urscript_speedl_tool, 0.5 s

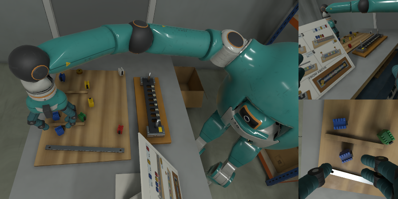R -197 513 287, -1 100 1, 93 0 36, 43, tips 0 -33 146, 12 27 147, -12 27 147. L 387 370 41, -80 20 56, 60 28 75, 126, tips 0 75 145, 12 -74 147, -12 -74 147. Base. Camera 1439, 12 78 62, 99 -15 0

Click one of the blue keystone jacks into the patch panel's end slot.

speedl(in_tool([-0.001, -0.005, 0.004, 0.00, 0.00, 0.00]), a=5) # right
rq_move(185) # right
set_thumb([0.000, 0.011, 0.000]) # right
set_index([0.000, 0.002, 0.001]) # right
set_middle([0.000, 0.003, 0.000]) # right
speedl(in_tool([0.000, 0.000, 0.000, 0.00, 0.00, 0.00]), a=5) # left
rq_move(0) # left
set_thumb([0.000, 0.000, 0.000]) # left
set_index([0.000, 0.000, 0.000]) # left
set_middle([0.000, 0.000, 0.000]) # left
set_base([0.000, 0.000, 0.000])
